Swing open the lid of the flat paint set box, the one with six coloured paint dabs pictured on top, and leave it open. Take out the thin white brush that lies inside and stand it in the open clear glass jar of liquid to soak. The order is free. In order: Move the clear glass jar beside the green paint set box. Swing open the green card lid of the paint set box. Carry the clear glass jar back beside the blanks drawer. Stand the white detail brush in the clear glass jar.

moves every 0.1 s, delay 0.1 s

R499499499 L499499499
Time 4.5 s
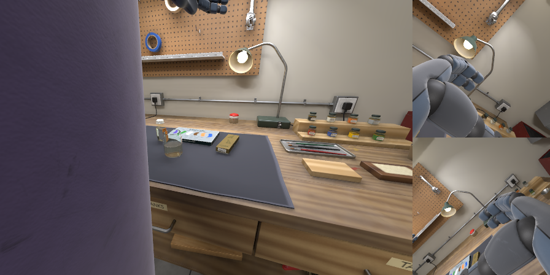C521 R579469238428508569570503572083t517489604i526592607m507592607e568529160 L511455347599512501501499400082t517511604i526408607m507408607e437518335 E560521

L498506508499496501500
L497518522498490504500
L495528531496487506500
L493532533496486506500
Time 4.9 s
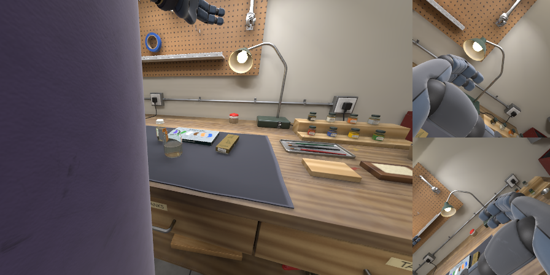C521 R579469238428508569570503572083t517489604i526592607m507592607e568529160 L510462356598517512513496401082t517511604i526408607m507408607e435521333 E560521

L491533530496485506500
L490533526496485506500
L489535523496485506500e490511488
L487537521497485506500e489511487
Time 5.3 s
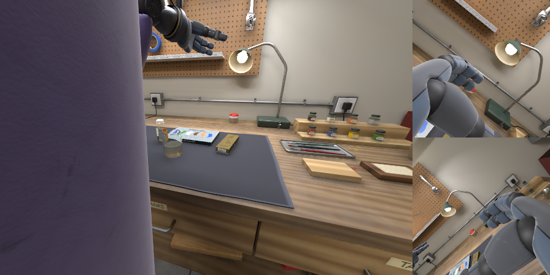C521 R579469238428508569570503572083t517489604i526592607m507592607e568529160 L506478369591527532535492407082t517511604i526408607m507408607e432527327 E560521

L484539518496484506500e491513486
L482540514496484506500e492513485
L481539509496485507500e492512484
L479538505496485507500e492511484
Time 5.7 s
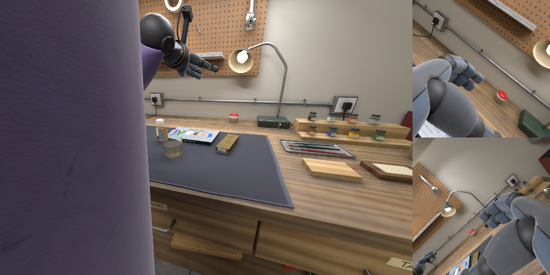C521 R579468238428508569570503572083t517489604i526592607m507592607e568529160 L498496376578537550556492418082t517511604i526408607m507408607e427533320 E560521

L477536502496485506500e492511483
L476536498496485506500e492510483
L475533494496485506500e492509483
L473531490496485506500e492509483
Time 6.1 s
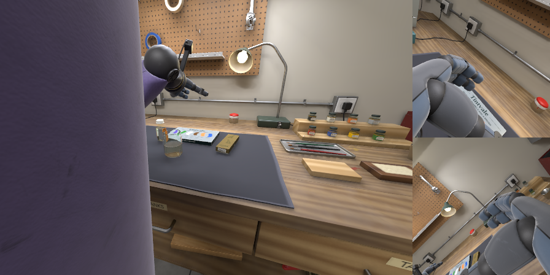C521 R579468238428508569570503572083t517489604i526592607m507592607e568529160 L487512376561547563574493433082t517511604i526408607m507408607e423538312 E560521

L471529487496484506500e492508482
L470528484496484506500e492507481
L469525482496484506500e492506482
L469524479495485507500e498512476
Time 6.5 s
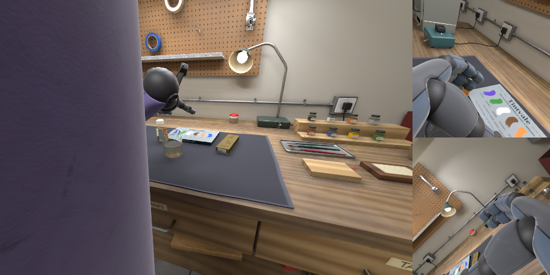C521 R579469238428508569570503572083t517489604i526592607m507592607e568529160 L474525370540556572588497453082t517511604i526408607m507408607e418541303 E560521

L478515484497489505500e505513478
L490506493e505507489
Le503502498
hold
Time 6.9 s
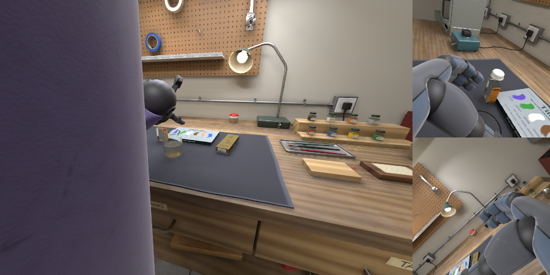C521 R579468238428508569570503572083t517489604i526592607m507592607e568529161 L468530366531560574592500462082t517511604i526408607m507408607e419544297 E560521

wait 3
L499498498
hold
L499498499
hold
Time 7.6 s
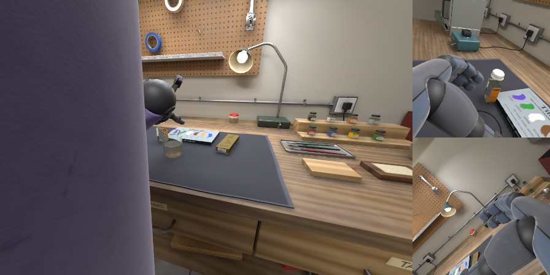C521 R579468238428508569570503572083t517489604i526592607m507592607e568529160 L468529366531560574592500462082t517511604i526408607m507408607e419544297 E560521

hold
L499511499t500499500e503505489
L499522500t500492502i500506501m500503500e505509478
L500526500t500497501i500503500
L500524500500500500500
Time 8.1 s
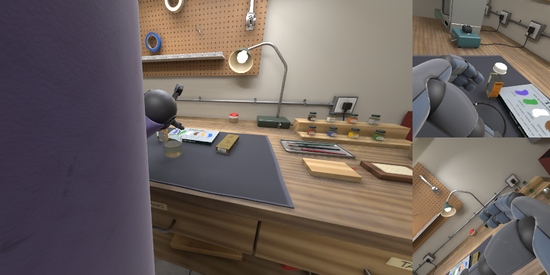C521 R579468238428508569570503572083t517489604i526592607m507592607e568529160 L468537367531560574592500462080t517506605i526411607m507411607e420547290 E560521

L499520500
L499517500t500501500
L500512500
L500508499
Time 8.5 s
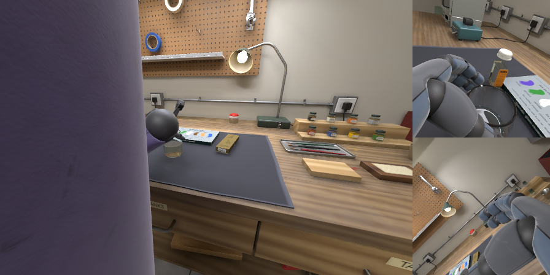C521 R579468238428508569570503572083t517489604i526592607m507592607e568529160 L468545367531560574592500462081t517508605i526411607m507411607e419548286 E560521

L499503499
hold
hold
hold
Lt500489501i500512500m500512500
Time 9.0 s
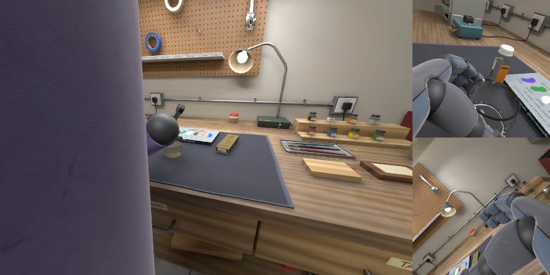C521 R579468238428508569570503572083t517489604i526592607m507592607e568529160 L468546367531560574592500462081t517508605i526411607m507411607e419548285 E560521

Lt500494501i500503500m500502500
Li500503500m500503500
Lt500504500i500504500m500504500
Li500504500m500504500
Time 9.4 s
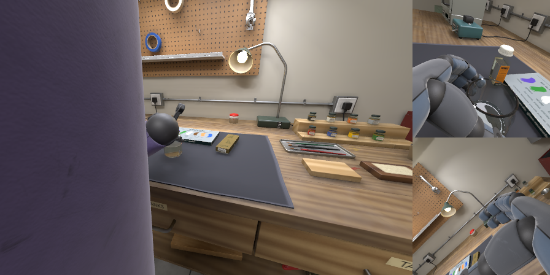C521 R579468238428508569570503572083t517489604i526592607m507592607e568529161 L468546367531560574592500462070t517503606i526418607m507418607e419548285 E560521

Li500504500m500504500
Lt500497501i500501500m500500499
Lt500489502i500506500m500502500
Lt500494500i500502500m500502500
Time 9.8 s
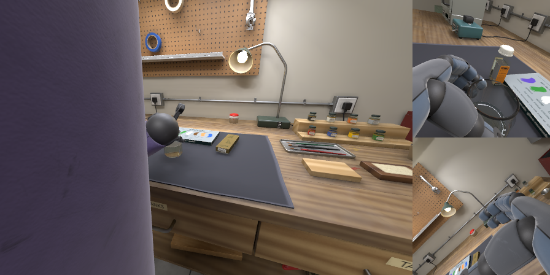C521 R579468238428508569570503572083t517489604i526592607m507592607e568529160 L468546367531560574592500462066t517503607i526421607m507421607e419548285 E560521

Lt500497501i500505500m500502500
Lt500491502i500510500m500505500
Lt500484502i500514499m500507500
Li500512499
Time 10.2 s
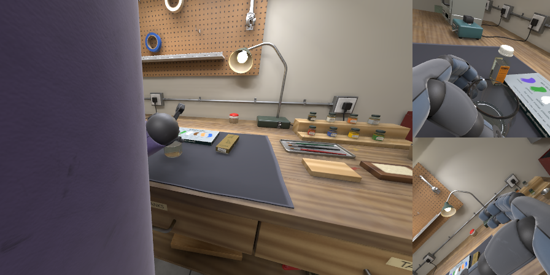C521 R579468238428508569570503572083t517489604i526592607m507592607e568529160 L468546367531560574592500462063t517502607i526423607m507423607e419548286 E560521

Lt501483501i500513498
Lm500507499
hold
L499496500
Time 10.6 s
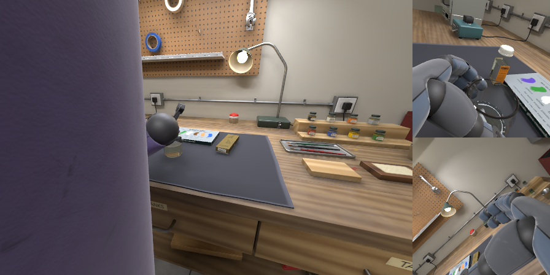C521 R579468238428508569570503572083t517489604i526592607m507592607e568529160 L468546367531560574592500462062t516501607i526424606m507424606e419548286 E560521

L500491499
L501483502e504498512
L502476508e507497519
L504477517t503483502i500512499m500505500e513497525
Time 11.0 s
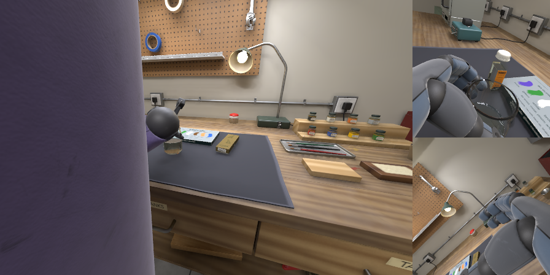C521 R579468238428508569570503572083t517489604i526592607m507592607e568529160 L468540369530560574592500462062t515501606i526424606m507424606e420547290 E560521

L508483528e518496529
L510490536e519495530
L511494539e520493529
L512496539t504484502e519492527
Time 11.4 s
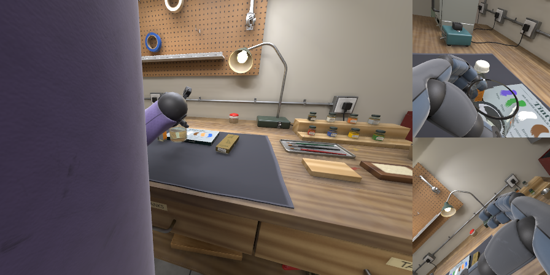C521 R579469238428508569570503572083t517489604i526592607m507592607e568529160 L473536383530560574592500462062t516501607i526423607m507423607e428545302 E560521

L512496539e520490527
L511497538e520489526
L511497538e520488524
L511497538e521487524
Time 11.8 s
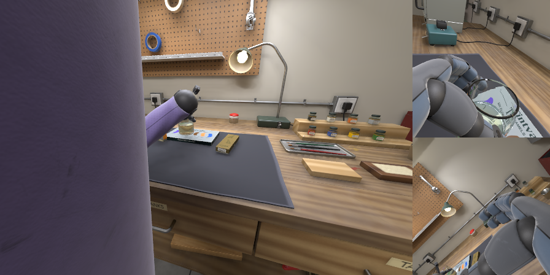C521 R579469238428508569570503572083t517489604i526592607m507592607e568529160 L478536401530560574592500462062t517501607i526423607m507423607e436541313 E560521

L512497538e522485524
L512497538500500500500e523484523
L512496539e524481523
L511497537e524480521
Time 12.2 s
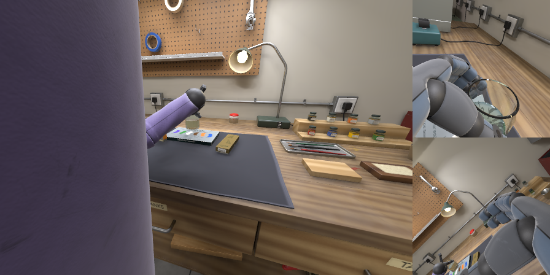C521 R579469238428508569570503572083t517489604i526592607m507592607e568529160 L484536419530561574592500462062t517501607i526423607m507423607e446534323 E560521

L510497534e524480519
L509499530e523481516
L508502525e520482513
L507505520
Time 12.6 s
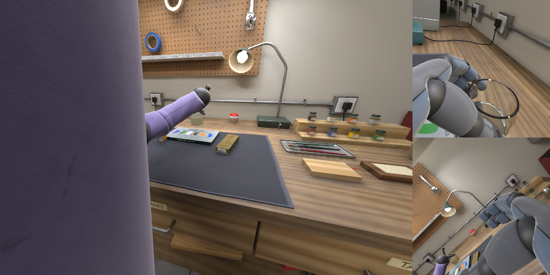C521 R579469238428508569570503572083t517489604i526592607m507592607e568529160 L488536433530560574592500462062t517501607i526423607m507423607e455525330 E560521

L506507517
L504506511
L502502503
hold
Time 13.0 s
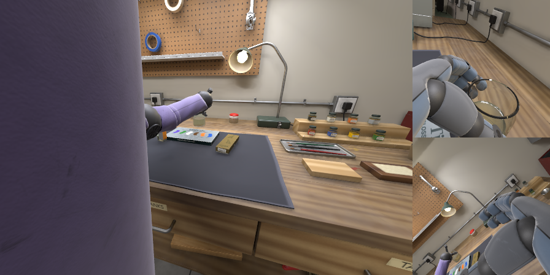C521 R579469238428508569570503572083t517489604i526592607m507592607e568529160 L490540438530560574592500462062t517501607i526423607m507423607e460521332 E560521

hold
hold
hold
hold
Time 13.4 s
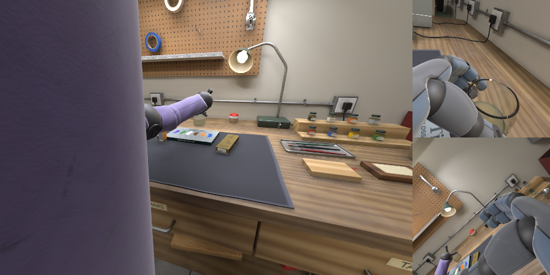C521 R579469238428508569570503572083t517489604i526592607m507592607e568529160 L490540438530560574592500462062t517501607i526423607m507423607e460521332 E560521

hold
L500496498
hold
hold
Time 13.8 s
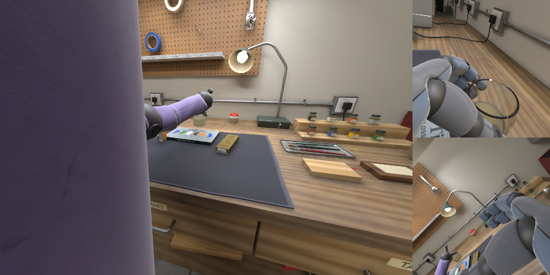C521 R579469238428508569570503572083t517489604i526592607m507592607e568529160 L491539438530560574592500462062t517501607i526423607m507423607e460521332 E560521

hold
L499504499
L499511498
L499512498
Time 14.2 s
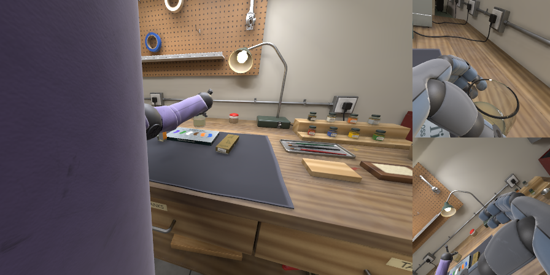C521 R579469238428508569570503572083t517489604i526592607m507592607e568529160 L491542438530560574592500462062t517501607i526423607m507423607e460522332 E560521

L499508497
L499505496
L498504496
L498501497
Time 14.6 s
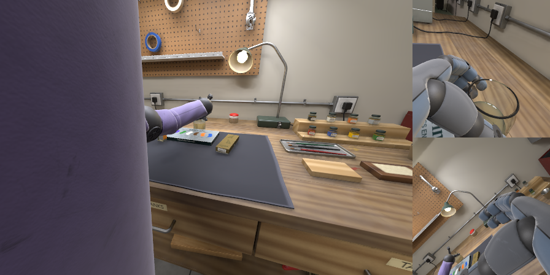C521 R579469238428508569570503572083t517489604i526592607m507592607e568529160 L490546438530560574592500462062t517501607i526423607m507423607e460523331 E560521

Lt501484501
hold
hold
Lt501488501i500509499m500504500
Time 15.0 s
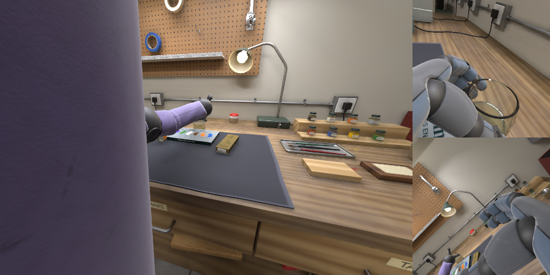C521 R579469238428508569570503572083t517489604i526592607m507592607e568529160 L490546437530560574592500462062t517501607i526423607m507423607e460523331 E560521

Lt501496501i500503500m500501500
Lt500501500i500499500m500499500
Lt500503500i500497500m500497500
Lt500503499i500495500m500495500
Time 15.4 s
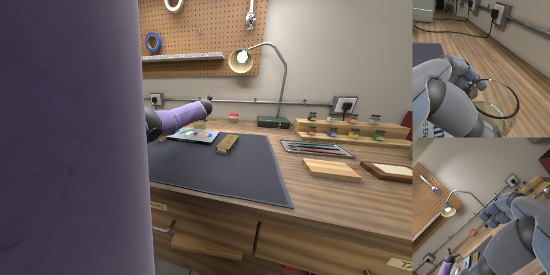C521 R579469238428508569570503572083t517489604i526592607m507592607e568529160 L490546437530560574592500462067t517504606i526422607m507422607e460523331 E560521

Lt500505499i500484500m500487500
Lt500506499i500487500m500488500
Li500492500
hold
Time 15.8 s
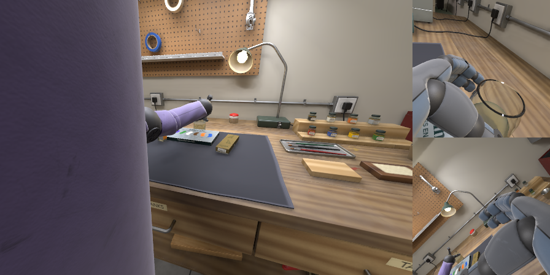C521 R579469238428508569570503572083t517489604i526592607m507592607e568529160 L490546437530560574592500462082t517510605i526408607m507408607e460523331 E560521

hold
Lt500501500
hold
hold
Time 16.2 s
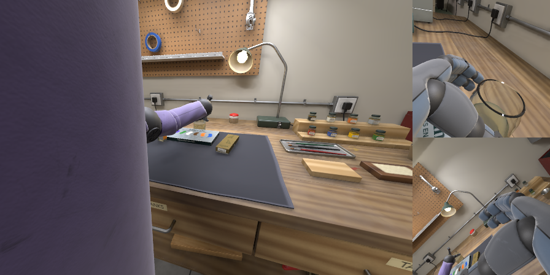C521 R579469238428508569570503572083t517489604i526592607m507592607e568529160 L490546437530560574592500462082t517511604i526408607m507408607e460523331 E560521

L500498499
hold
hold
L499496497
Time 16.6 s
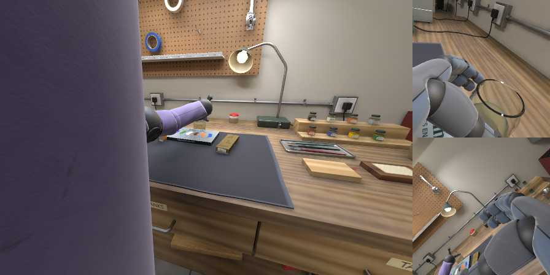C521 R579469238428508569570503572083t517489604i526592607m507592607e568529160 L490547438530560574592500462082t517511604i526408607m507408607e460523331 E560521

L496482488
L493468478
L491466474499504503500
L490471473498509506500e470509495
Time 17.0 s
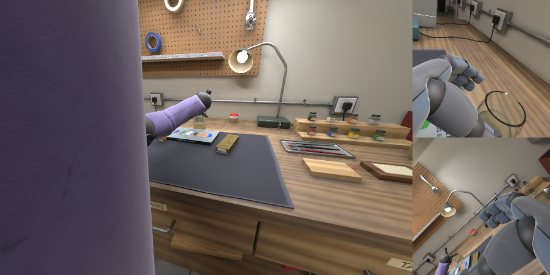C521 R579469238428508569570503572083t517489604i526592607m507592607e568529160 L487535429532562572591503458082t517511604i526408607m507408607e453528328 E560521

L490478474498512509500e467506496
L491484473497514511500e467504495
L492487473497514511500e468502495
L492487473497515511500
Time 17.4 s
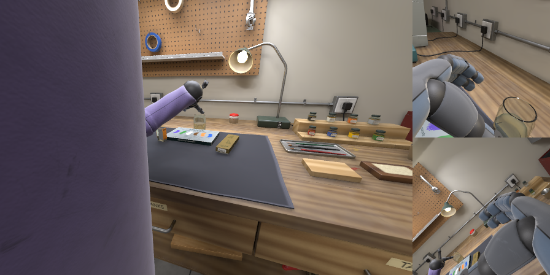C521 R579469238428508569570503572083t517489604i526592607m507592607e568529160 L484530419535569564581513442082t517511604i526408607m507408607e438530326 E560521

L491489474497515511500
L491490474497514511500
L492494474497514511500
L492499474497515511500
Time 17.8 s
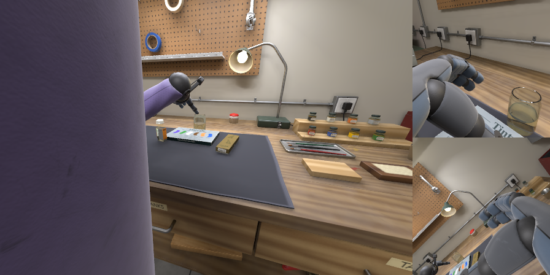C521 R579469238428508569570503572083t517489604i526592607m507592607e568529160 L480527407535577553563522426082t517511604i526408607m507408607e425529323 E560521

L492504475497515511500
L492508476497514510500
L492511476496514510500e475495490
L493511475496514511500e475493490
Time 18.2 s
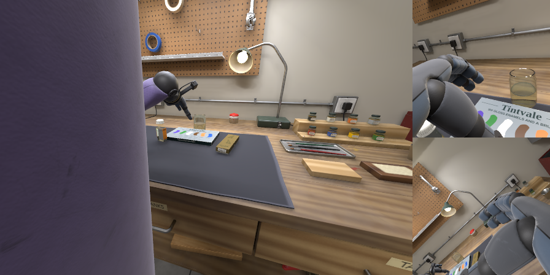C521 R579469238428508569570503572083t517489604i526592607m507592607e568529160 L477531396533585541541527413082t517511604i526408607m507408607e413527318 E560521

L493511475497514511500e477493489
L492511475497514511500
L492511475497514511500
L493511475497515511500
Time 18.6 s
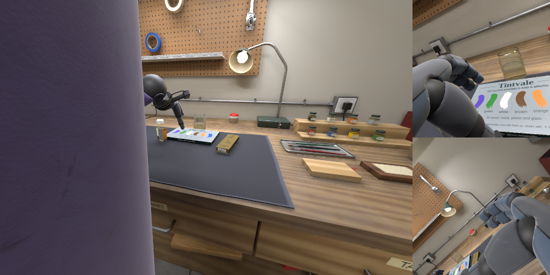C521 R579469238428508569570503572083t517489604i526592607m507592607e568529160 L474536386525592531517528405082t517511604i526408607m507408607e403525313 E560521

L493512475497515510500
L492512475497514511500
L492511475497514511500
L493511475497514511500
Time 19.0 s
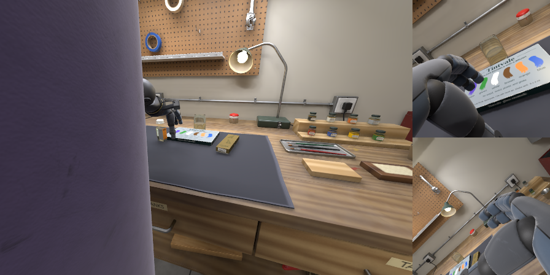C521 R579469238428508569570503572083t517489604i526592607m507592607e568529160 L470542375516596523491524403082t517511604i526408607m507408607e395521307 E560521

L493512475497514511500e484485494
L493511476497514510500
L495507483497510507500
hold
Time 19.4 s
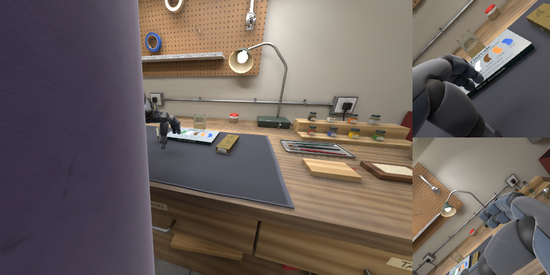C521 R579468238428508569570503572083t517489604i526592607m507592607e568529160 L467547365506598516470517406082t517511604i526408607m507408607e389516304 E560521

hold
hold
hold
hold
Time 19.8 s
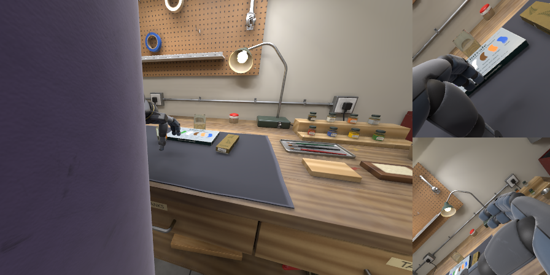C521 R579468238428508569570503572083t517489604i526592607m507592607e568529160 L467547365505599516470517406082t517511604i526408607m507408607e389515304 E560521

hold
L499499499
hold
hold
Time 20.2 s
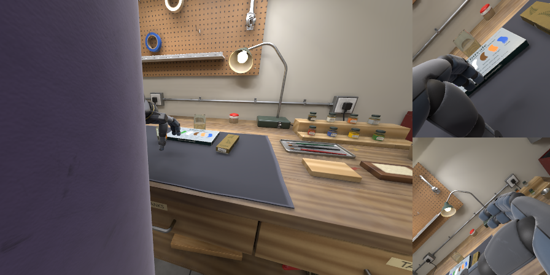C521 R579468238428508569570503572083t517489604i526592607m507592607e568529160 L467547365506599516470517406082t517511604i526408607m507408607e389515304 E560521

hold
Lt515491502i500495499m500495499
Lt540467498i500485495m500485495
Lt550442483i500476490m500476490
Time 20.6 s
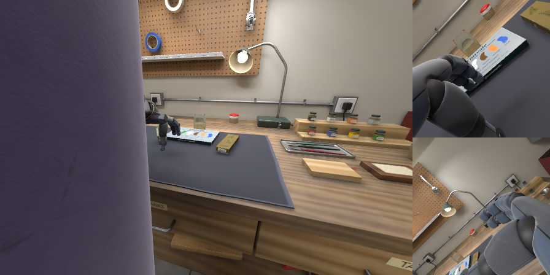C521 R579468238428508569570503572083t517489604i526592607m507592607e568529160 L467547365505599516470517406082t535501606i526402605m507402605e389515304 E560521

Lt532425466i500470482m500470482
Lt499432462i500480486m500480486
Lt483456475i500491492m500491492
Li500494493m500494493
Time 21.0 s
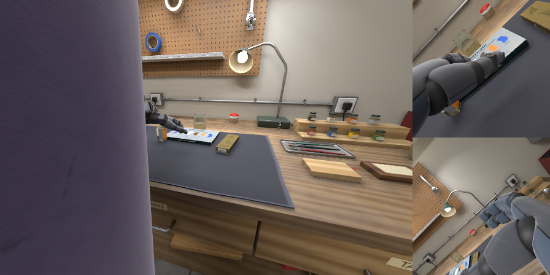C521 R579468238428508569570503572083t517489604i526592607m507592607e568529160 L467547365505599516470517406030t562421568i526375589m507375589e389515304 E560521

hold
L499500500t493496499
L500511502
L501525504t498499500
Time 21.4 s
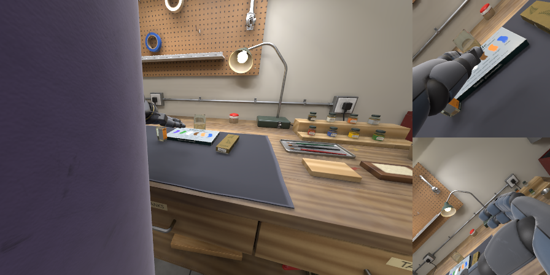C521 R579468238428508569570503572083t517489604i526592607m507592607e568529160 L467549366505599516470517406027t552413564i526370585m507370585e389516304 E560521

L502531505t499499500
L501528505t499499499
L501523504
L501517503
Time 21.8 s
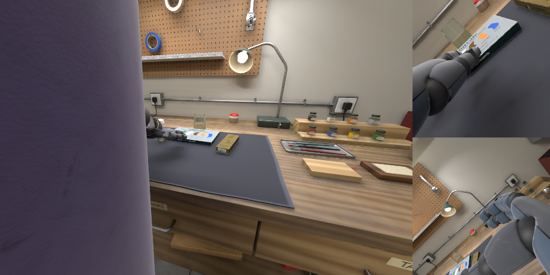C521 R579468238428508569570503572083t517489604i526592607m507592607e568529160 L468562368506599516470517406026t552412564i526370584m507370584e392520303 E560521

L500511502e503502502
L500505501
L499502500
hold
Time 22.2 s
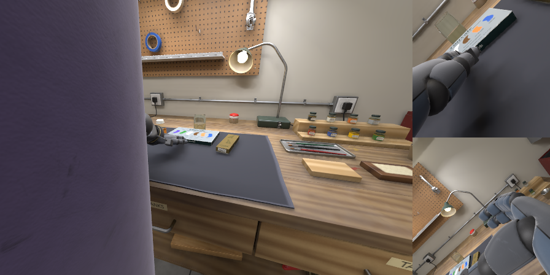C521 R579468238428508569570503572083t517489604i526592607m507592607e568529160 L468565369506599516470517406026t552412563i526370584m507370584e392521303 E560521

hold
L501501501
L502504504
L502503508
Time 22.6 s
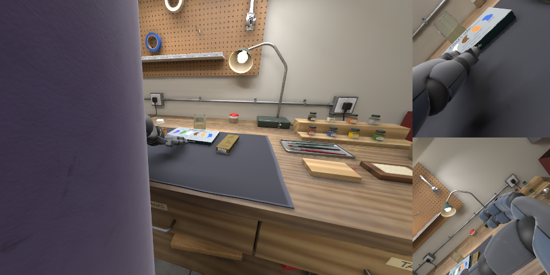C521 R579469238428508569570503572083t517489604i526592607m507592607e568529160 L469567370506599516470517406026t552412563i526370584m507370584e393522304 E560521

L502501509
hold
L500498501i500500501
hold
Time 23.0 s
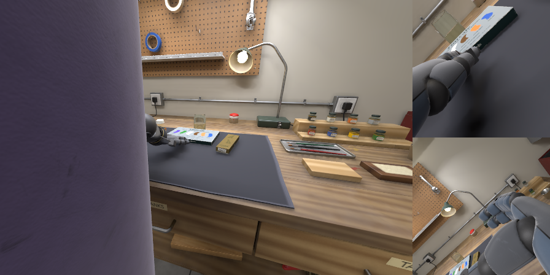C521 R579468238428508569570503572083t517489604i526592607m507592607e568529160 L469567373506599516470517406026t552412563i526370585m507370585e394522306 E560521

hold
L500496501
L501493503
L501492505i500499499
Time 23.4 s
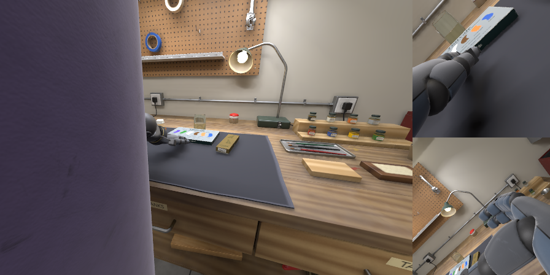C521 R579468238428508569570503572083t517489604i526592607m507592607e568529160 L470566374506599516470517406025t552412563i526371585m507371585e395521307 E560521

L501492505
L501492504
L501491504
L501490503
